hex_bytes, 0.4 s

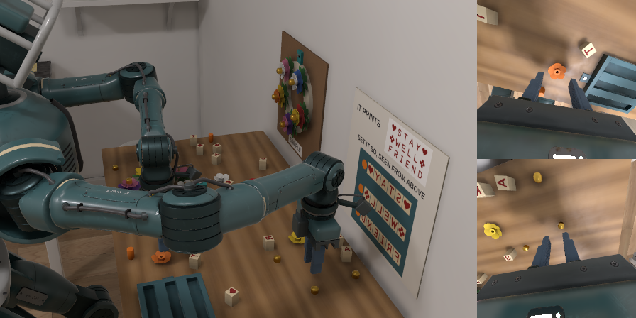R 156 684 832, -1 100 1, 25 1 -97, 25. L -158 693 920, -1 100 0, 35 1 -94, 50. Base. Camera 753, 1 48 88, 100 -1 0

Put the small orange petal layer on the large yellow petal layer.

82B87E8D87FE8017C7C678038148557F38018178B0800800800
